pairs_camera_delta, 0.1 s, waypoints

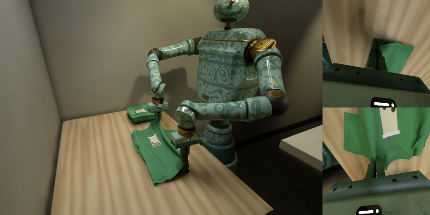R -20 84 1030, 0 92 40, -93 14 -34, 4. L 96 209 723, -1 91 41, -93 14 -34, 4. Base. Camera 560, 0 -92 -40

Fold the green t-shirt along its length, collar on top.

R: position x=-8 y=-22 z=-13 rotation rx=+0.5 ry=+0.2 rz=+0.0 grip=-4 | L: position x=-7 y=-28 z=-15 rotation rx=-0.1 ry=+0.2 rz=-0.4 grip=+2 | base forward=+0 left=+0 turn_left=+0.0
